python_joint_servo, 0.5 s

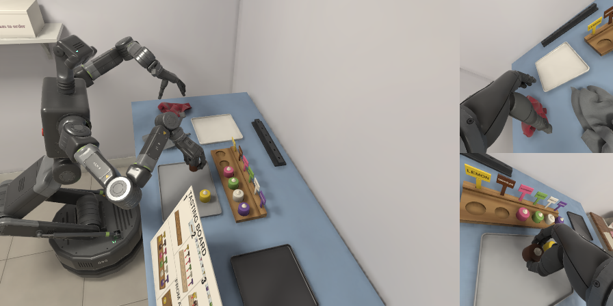R joints 76 68 -43 118 53 -109 73, 487 -396 914, 0 0 -100, 75 -67 -1, 36, tips 15 21 125, 23 72 126, 6 72 125, -9 40 63, -21 39 57. L joints 122 17 -79 99 76 -98 80, 504 -9 1021, 0 0 -100, -100 0 0, 96, tips 15 12 123, 21 -106 124, 4 -106 125, -13 -107 122, -28 -104 102. Torso joints 159. Base. Camera 209 -1259 1770, 34 67 -66, 91 -40 7
right.servo_j([1.331, 1.187, -0.750, 2.056, 0.933, -1.898, 1.277])
right.gripper.move(0.036)
right.move_thumb(0.015, 0.021, 0.125)
right.move_index(0.023, 0.072, 0.126)
right.move_middle(0.006, 0.072, 0.125)
right.move_ring(-0.009, 0.040, 0.063)
right.move_little(-0.021, 0.039, 0.057)
left.servo_j([2.136, 0.296, -1.383, 1.734, 1.320, -1.713, 1.396])
left.gripper.move(0.096)
left.move_thumb(0.015, 0.012, 0.123)
left.move_index(0.021, -0.106, 0.124)
left.move_middle(0.004, -0.106, 0.125)
left.move_ring(-0.013, -0.107, 0.122)
left.move_little(-0.028, -0.104, 0.102)
torso.move(0.159)
base.move(0.000, 0.000, 0.000)

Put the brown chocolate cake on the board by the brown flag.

right.servo_j([1.481, 0.911, -0.880, 1.727, 0.747, -1.936, 1.264])
right.gripper.move(0.034)
right.move_thumb(0.015, 0.023, 0.125)
right.move_index(0.023, 0.071, 0.126)
right.move_middle(0.006, 0.072, 0.124)
right.move_ring(-0.010, 0.040, 0.064)
left.servo_j([2.140, 0.295, -1.380, 1.734, 1.323, -1.717, 1.396])
torso.move(0.158)
